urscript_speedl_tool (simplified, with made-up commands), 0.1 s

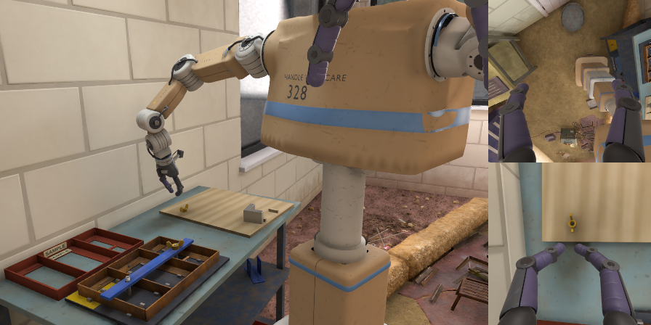R -264 435 1284, 8 90 43, 81 19 -56, 13, tips 0 -15 146, 0 15 147. L 116 3 297, 0 100 0, -64 0 77, 126, tips 0 75 146, 0 -74 147. Base. Camera 1391, 0 25 97, 100 1 0

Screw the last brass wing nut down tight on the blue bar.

right: speedl(in_tool([0.076, -0.013, 0.090, -0.30, 0.04, -0.50]), a=5)
right: rq_move(228)
right: set_thumb([0.000, 0.000, 0.000])
right: set_index([0.000, 0.000, 0.000])
left: speedl(in_tool([0.000, 0.000, 0.000, 0.00, 0.00, 0.00]), a=5)
left: rq_move(0)
left: set_thumb([0.000, 0.000, 0.000])
left: set_index([0.000, 0.000, 0.000])
set_base([0.000, 0.000, 0.00])
